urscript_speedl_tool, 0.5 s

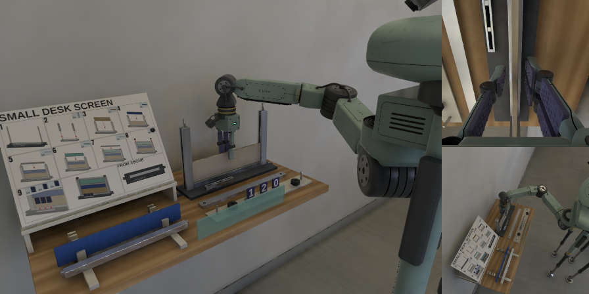R 13 410 1058, 0 100 0, -59 0 81, 28. Base. Camera 1310, -1 34 94, 100 3 0

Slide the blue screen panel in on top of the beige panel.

speedl(in_tool([0.011, -0.029, -0.078, 0.00, 0.00, 0.00]), a=5)
rq_move(190)
set_base([0.000, 0.000, 0.000])
